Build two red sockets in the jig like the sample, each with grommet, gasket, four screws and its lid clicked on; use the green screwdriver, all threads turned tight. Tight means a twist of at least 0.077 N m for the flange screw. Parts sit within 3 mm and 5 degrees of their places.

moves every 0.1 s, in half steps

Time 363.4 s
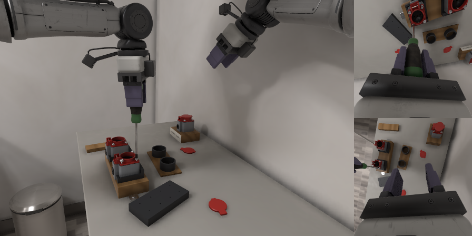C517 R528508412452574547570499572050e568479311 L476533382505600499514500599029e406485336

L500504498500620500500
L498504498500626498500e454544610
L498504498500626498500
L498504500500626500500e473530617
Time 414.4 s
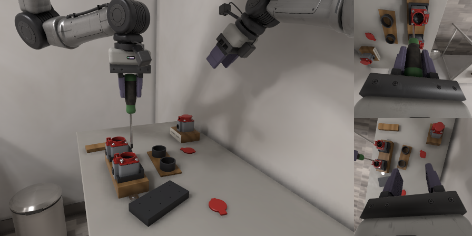C517 R528508412452574547570500572050e568479311 L470529389497600507408500461029e399489425

L493500483500382500500
L493500483500382500500
L493500483500380500500
L493500479500380500500
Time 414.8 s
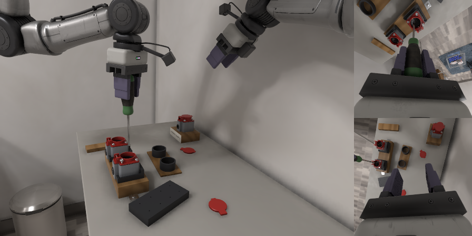C517 R528508412452574547570500572050e568479311 L469529386493600502470500404029e393495404

L493500479500382500500
L493500479502382500500
L495500481502380500500
L497500480500380500500
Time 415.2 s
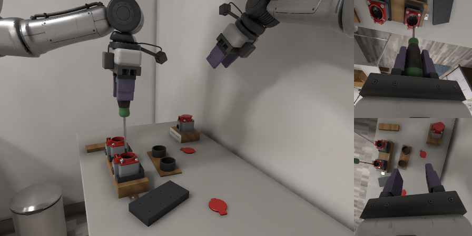C517 R528508412452574547570500572050e568479311 L467529381494600496554500416029e390496380

L497498482500380500500e499486389
L498498484500382500500
L500500488502382500500
L500500490502380500500
